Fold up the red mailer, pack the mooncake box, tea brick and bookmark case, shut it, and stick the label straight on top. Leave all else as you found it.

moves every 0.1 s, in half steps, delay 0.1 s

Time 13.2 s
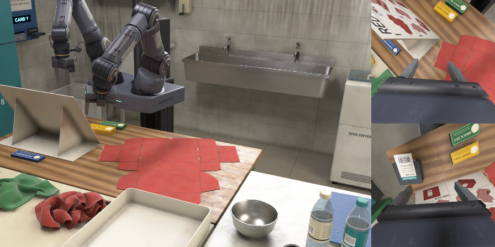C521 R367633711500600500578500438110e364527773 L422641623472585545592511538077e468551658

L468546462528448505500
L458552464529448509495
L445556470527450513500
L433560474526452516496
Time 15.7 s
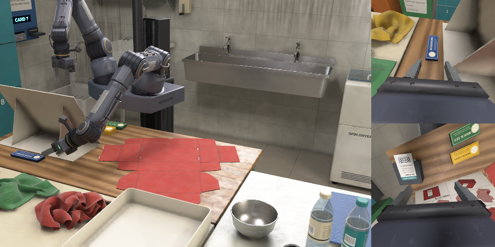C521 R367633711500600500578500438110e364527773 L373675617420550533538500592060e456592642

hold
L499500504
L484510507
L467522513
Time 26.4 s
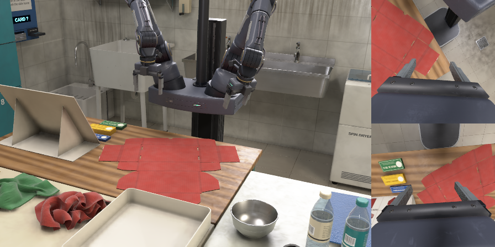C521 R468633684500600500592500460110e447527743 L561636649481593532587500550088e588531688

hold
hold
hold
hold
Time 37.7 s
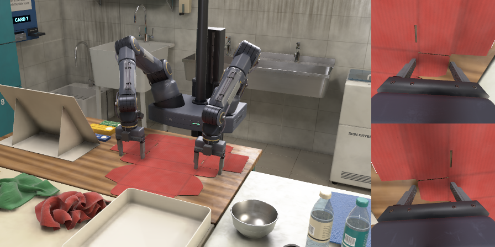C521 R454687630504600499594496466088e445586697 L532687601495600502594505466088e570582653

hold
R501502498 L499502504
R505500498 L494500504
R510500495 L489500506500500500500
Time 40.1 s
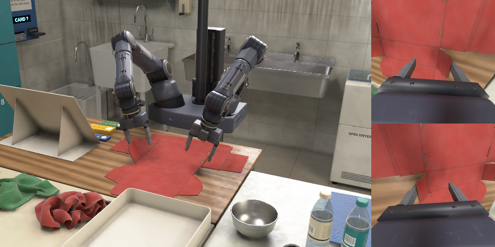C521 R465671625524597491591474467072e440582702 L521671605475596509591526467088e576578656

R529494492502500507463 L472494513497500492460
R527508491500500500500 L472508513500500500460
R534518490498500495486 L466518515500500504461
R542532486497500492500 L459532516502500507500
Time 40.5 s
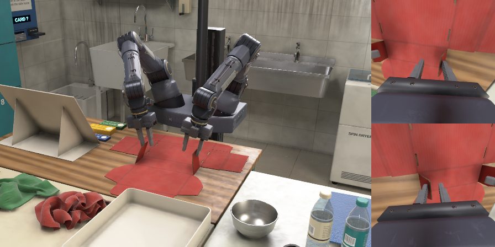C521 R473672623522597492591477467022e447583698 L513672608479597508591523467032e569577657

R544542487497500492500 L457542518503500508500
R539554489497500492500e499542474 L461552517503500508500
R527554491497500492500 L472554513503500508500
R514536497 L484536509
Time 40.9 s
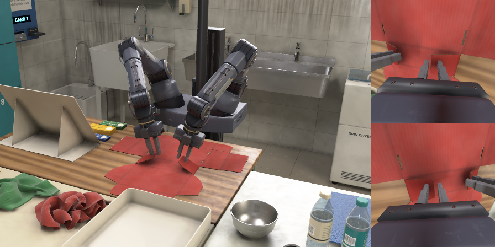C521 R481682620527596490590472467022e448590693 L505682611474596510590528467022e566583653

hold
hold
hold
R496458509503500503500 L509456504497500497500
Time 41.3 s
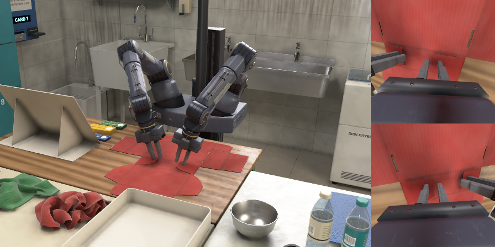C521 R481684620527596490590471467022e448590693 L504684611473596510590529467022e566584652

R490416520503500508500 L521414508497500492503
R489396541502500511500 L534398524495500490500
R491418563504500512515 L545418543496500488515
R491458584505500510500 L561458558496500488500e538448551
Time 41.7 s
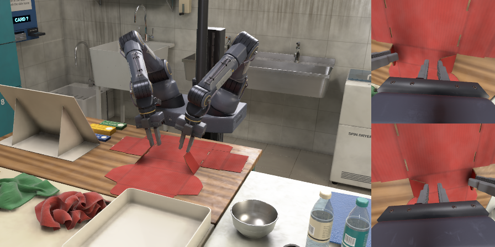C521 R479666627520598492592478466022e450577701 L511666615479598507592522467032e570571662

R488500603505500510529 L574500569495500490519
R487524611505500510500 L582524577497500490500
R487526611505500510523 L580528576497500490514
R485528610505500510500 L580528576498500489500
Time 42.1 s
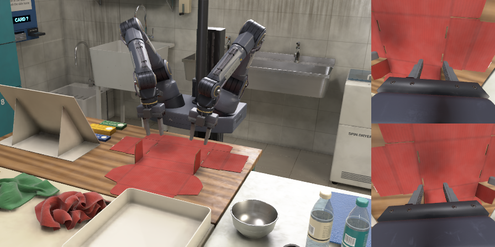C521 R477669649513599495593486466065e448566713 L527669630486599505593514466065e578563672

R487530611505500510514 L580530576498500489514
R487532611505500510500 L580530576497500490500
R489534605503500508509 L577536573497500490510
R491548600503500508500 L571550570497500492500
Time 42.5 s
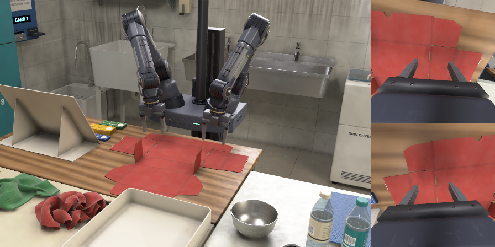C521 R474675669507600497594493465085e449561720 L541675644493600503594508466085e582559679

R493558585 L560558562498500493500
R497542552503500503500 L535538537
L509514514
L500500504
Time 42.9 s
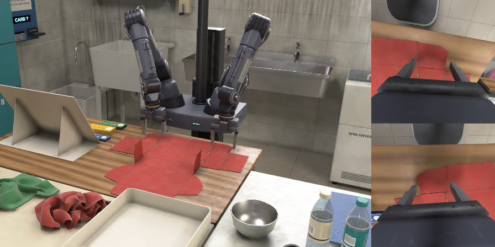C521 R473684683503600499594496466087e452559721 L552684654496600502594504466088e583558680

R499498502 L499498502
hold
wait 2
R497512501 L496512505
R496524500 L493524508
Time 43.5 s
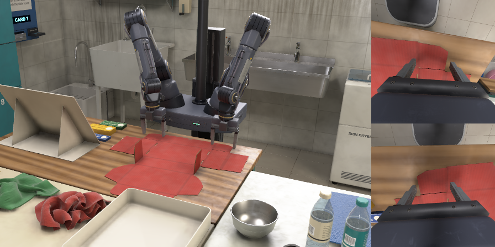C521 R473684683503600499594497465087e452559721 L551684654497600502594504466088e583558680

R503520499 L488520508
R512504496499500502500 L484506509497500497500
R514494497505498515500 L486494509493502484500
R509488499509498527500 L491486507490500475500
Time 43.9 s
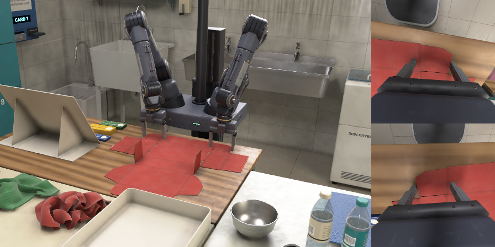C521 R474687682501600499594498465088e456561717 L549687655499600500594501466089e576559677

R511478498e537492497 L489478506494500483500
R514468497 L487468506499502497500
R519462495495500490500 L482460508504502512500
R519460495491500479500 L482460508507500520500
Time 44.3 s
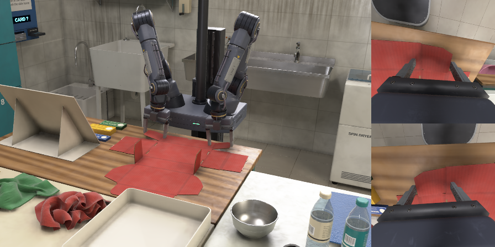C521 R475682682490599503593510466089e459558719 L548682656509600497594490466090e575555682

R502478501490500470500 L499480502509500527500
R484502509488498465500 L517502494511500532500
R479526509488500465500 L523524492514500535500
R489534506487500467500 L512534496512500535500
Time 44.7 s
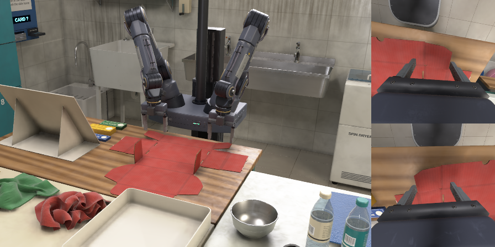C521 R474680683510599496594489466087e445559726 L549680655490599504594511466088e587557683

R504518500489500472500 L495518502509500527500
R519490495492500482500 L482490508505500519500
R524468494494500487500 L476466512503500514500
R528456494496500488500 L473458513504500512500
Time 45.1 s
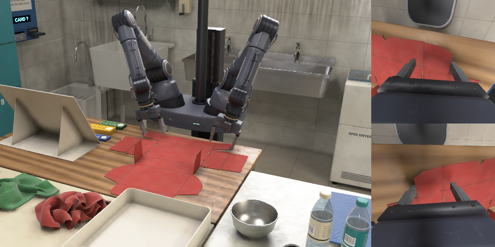C521 R474682682526596490590472467090e436562729 L549682655473596509590529468091e593559683

R539454487497500492500 L463456518502502505500
R544460485500500500482 L456460519501502498481
R547464484503500510500 L453464521497500490500
R546470486505500515461 L456470519495500485460
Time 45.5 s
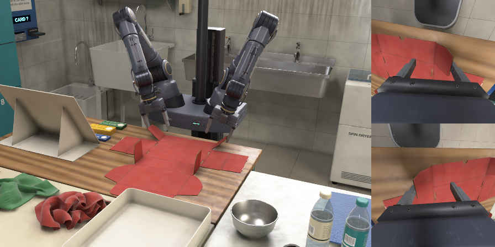C521 R481673680527596490590471467088e441558731 L542673658473596510590529467089e591555689

R539482489504500512500 L464482516494500487500
R529496492503500508460 L472496511496500494460
R527510491500500500466 L472508513500500500460
R535520488498500495474 L466518515502500505462
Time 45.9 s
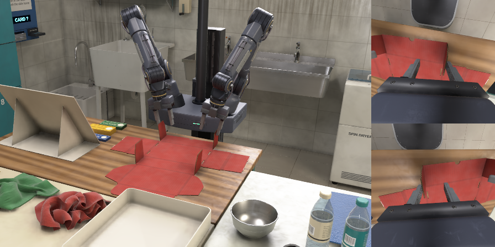C521 R489670677520598493592479467040e449557727 L535670660480598507592521466053e586554688

R540532485497500492500 L459532518503500508500
R544542485497500492500 L455544517503500510500
R537552488497500492500 L462552515503500510500
R529554492497500492500 L472554513502500507500
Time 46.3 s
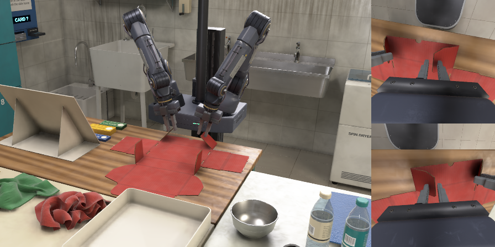C521 R497678674525596491591474467022e452562717 L526678663475596509591527467022e581559678

R516536498 L486536509
hold
R501500503
hold
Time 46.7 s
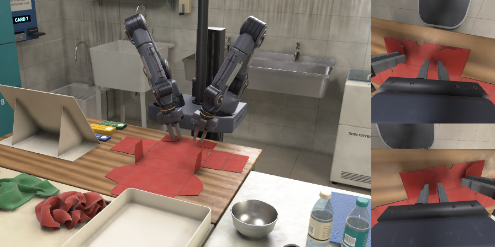C521 R500684673527596490590471467022e453564713 L523684665473596510590529467022e578561674

R499494502 L499494502
R494460504501500503500 L504462500499500497500
R487424506502500507503 L512424496498500493503e536466561
R477404508503498510500 L522404493495500490500
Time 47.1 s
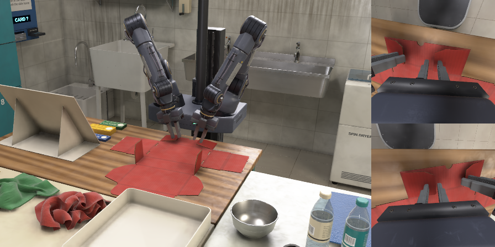C521 R499679673526596490590473467022e452560719 L524679664474596509590527467022e582557680

R471410508504496512509 L529412492494500489507
R461432500501488513500 L532440495487500484500
R459456490498480516514 L532470500477500481509
R457474483495474518500 L528490505474502479500
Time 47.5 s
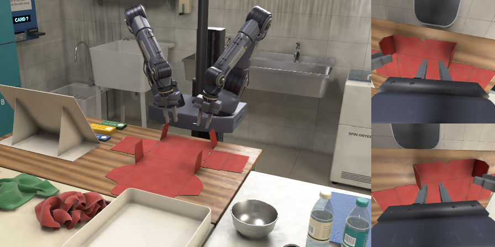C521 R492662674517598492594481472036e451555730 L530664663484599502593515465034e586551695

R462482483495472518506e490502503 L526498506474502479504
R460484482496472516500 L528502506472500478500
R460484482494472515506 L528502506471500480505
R462482481494472517500 L525500508471502480500
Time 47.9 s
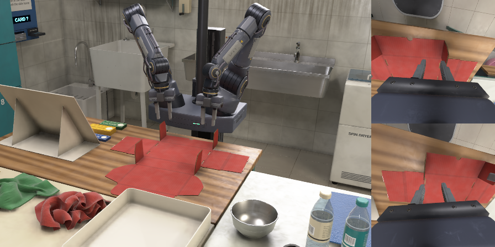C521 R484658669507599492599492492048e449555731 L536663664499598482593495464043e585550699

R462482481494472517507 L525500508471502480504
R462484481494472517500 L526500506471500480500
R463486484494476515500 L524498505473500481500
R478490491498484510500 L515498506484500487500
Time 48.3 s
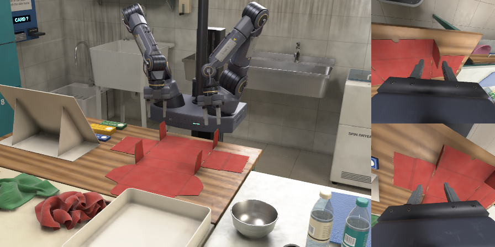C521 R476655665498599488599504513055e448555732 L541664665512592463591474466047e581549698

L505498504493500495500
hold
hold
hold
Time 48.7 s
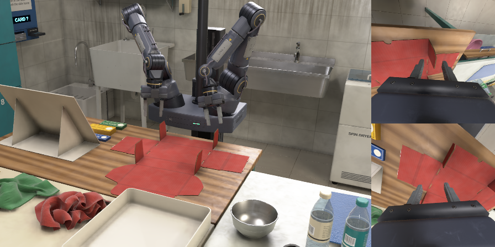C521 R474654664495599487598507517055e448555732 L542663665515589458589469467047e580549698

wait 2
R500498496499488504505 L504524489500500500497
R499498491498476506511 L509548478500500500491
R498500489497470507500 L508560475
R498500493498472506513 L501552481500500500468
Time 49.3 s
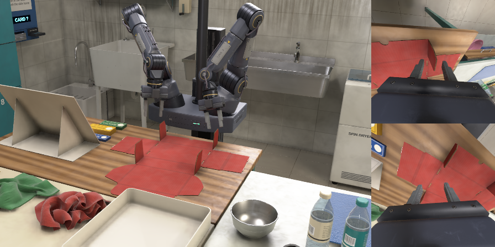C521 R474654663494599486596509528055e448555731 L543670662516589458589469467047e573551690

R500498496500478506500 L490536494
R499498497500486504500 L479518505
L482506508
hold
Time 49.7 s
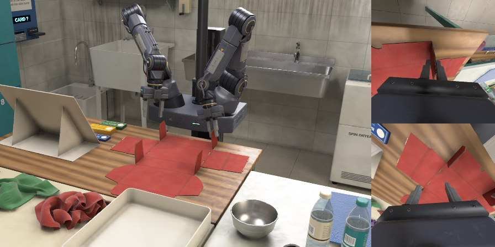C521 R474654661493599485590513541068e448556730 L540677660516589458589469467015e566554683

hold
R500498500 L501498503500500500486
hold
hold
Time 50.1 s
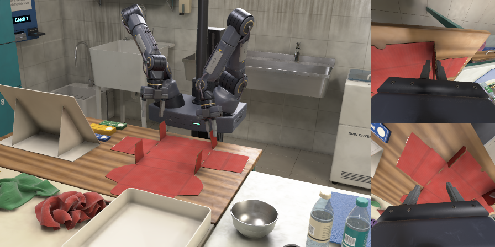C521 R474654661493599484590513541068e448556730 L540677661516589458589469467015e566554683

hold
hold
hold
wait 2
R500498496499482504510 L497494492519500495500e524502494
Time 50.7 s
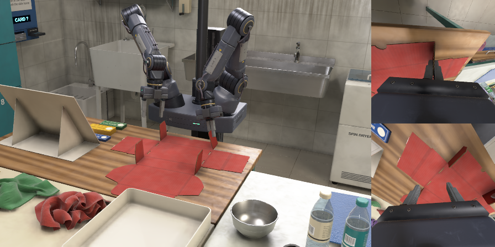C521 R473654661493599484590513541068e448556730 L540677661516590458589469467003e566554683

R498498489497462507500 L493488484538500491500
R498498482498452512521 L491486479550498492500
R498498482498450512500 L493488478556496494500
R498498482498448512509 L497490475562492494500e521540440
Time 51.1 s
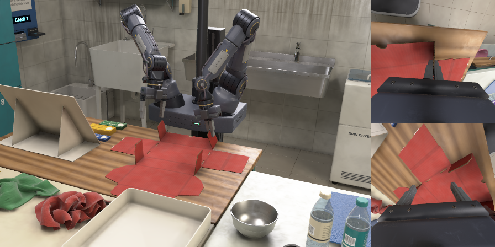C521 R473654658491598480572520566089e446557729 L539674656521597489588476459003e573557680

R496498481498448512500 L497492473564490495500
R499498480497450514509 L498496471564488495500
R500498483498452512500 L496502471562488494500
R498500489499462508500 L498506471561486491500
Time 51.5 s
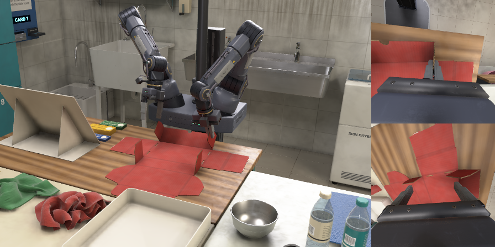C521 R473654654491596475541526587108e445558727 L538673650523591534591492459003e573568664

R498500495499480504500 L498510471562486490500
R500512500 L497512473559488486500
R501532503 L496516477554492482500
R501546503 L495514485540498485500
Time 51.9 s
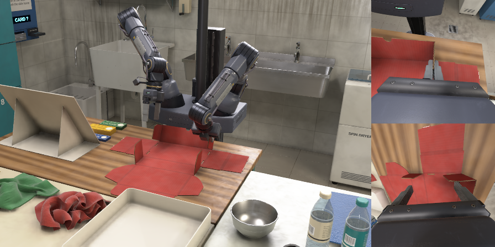C521 R472657653491596474533527590108e444559726 L537674644526566570594500465003e565589649

R501542503 L498510495520500493500
R501528503 L500506504503500497511
R500512504 L502504505498500499500
L502504505
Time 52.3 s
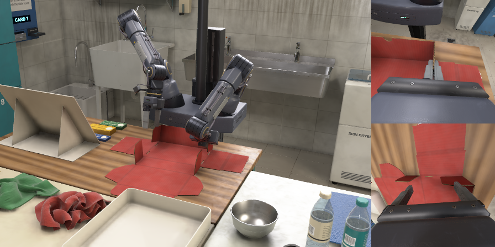C521 R473663653491596474533527590107e445561723 L536675643528558576594500466004e562595646

hold
R497506501499500502500 L501498503498500499513
hold
hold
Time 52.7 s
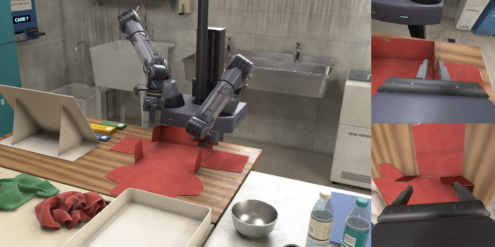C521 R473663653491596475533526591107e445561722 L537675643528559576594500465027e563595646

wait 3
L489468472485500505504
R498506499 L477442442472500511507
R496508494495500502500 L467444419472500511500
R492512486492500503500 L467470414479500509500
